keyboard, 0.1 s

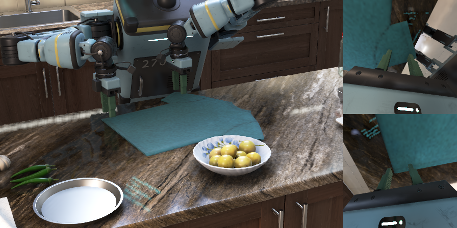R -226 641 1653, 0 100 0, 50 0 -87, 44. L 9 641 1856, 0 100 0, -47 0 88, 44. Base. Camera 1536, -1 37 93, 100 3 0

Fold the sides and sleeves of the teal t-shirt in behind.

R> f1 L> a2 f1 w3 q1 x3
